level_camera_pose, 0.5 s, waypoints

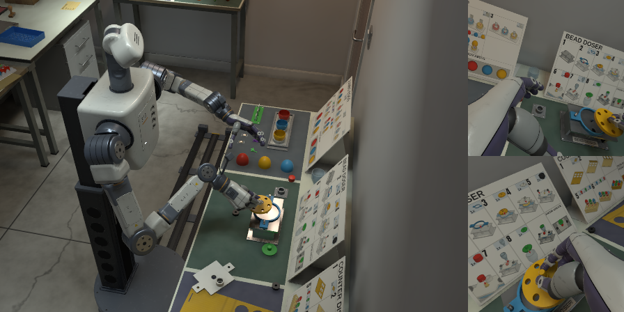R 110 1257 1245, 71 61 34, 43 0 -90, 0, tips 15 37 124, 16 59 125, 7 45 63, -10 42 56, -22 42 51. L 70 1193 1485, 14 59 -79, -98 0 -18, 96, tips 15 19 120, 21 -113 120, 4 -113 121, -13 -113 118, -28 -111 98. Base. Camera 1405, 1 64 77, 100 -2 0
R527814561571561534543500410000t500500500i500500500m500500500r500500500l500500500 L517798621514559421402500482096t500500500i500500500m500500500r500500500l500500500 B500500500

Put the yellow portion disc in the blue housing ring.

R535819564570561536545500411000t502517494i502484494r500499501 Ll500499500
